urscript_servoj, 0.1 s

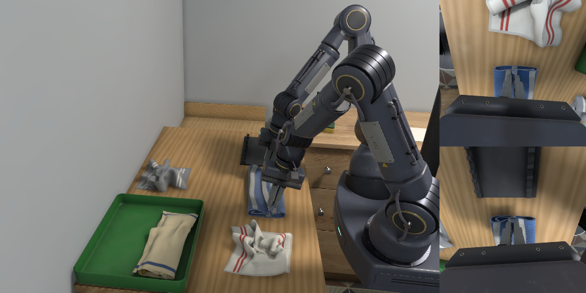R joints -4 19 0 127 -43 30 -54, 390 -199 42, 21 2 -98, -98 -6 -21, 4. L joints -27 35 11 120 -50 40 -10, 370 21 43, 20 1 -98, 98 4 20, 4. Torso joints 485. Base. Camera 418 987 706, 10 -88 -46, -99 -13 2
servoj([-0.0736, 0.3298, 0.0052, 2.2200, -0.7492, 0.5196, -0.9425]) # right
rq_move(245) # right
servoj([-0.4711, 0.6059, 0.1967, 2.0910, -0.8756, 0.7049, -0.1784]) # left
rq_move(245) # left
set_torso([0.485])
set_base([0.000, 0.000, 0.0000])

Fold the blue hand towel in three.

servoj([-0.0619, 0.3359, 0.0235, 2.2023, -0.7105, 0.5624, -0.9760]) # right
rq_move(157) # right
servoj([-0.4499, 0.6081, 0.2160, 2.0788, -0.8391, 0.7249, -0.2164]) # left
rq_move(156) # left
set_base([0.000, 0.000, -0.0002])
